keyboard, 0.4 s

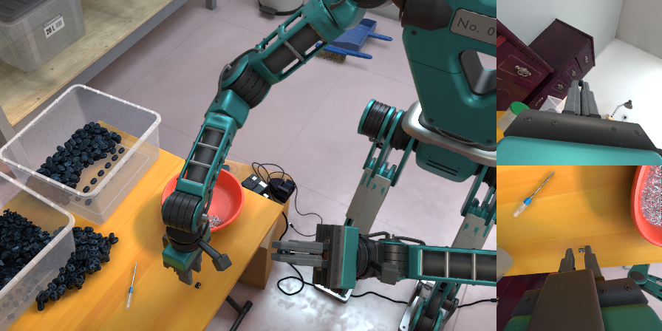R -112 906 488, -3 100 -2, 46 3 89, 22. L 56 640 379, -89 -42 -17, 9 -54 83, 7. Camera 954, 1 76 65, 100 -1 0

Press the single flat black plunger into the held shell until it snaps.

R> a1 f21 w3 i1 e3 l2 L> x7
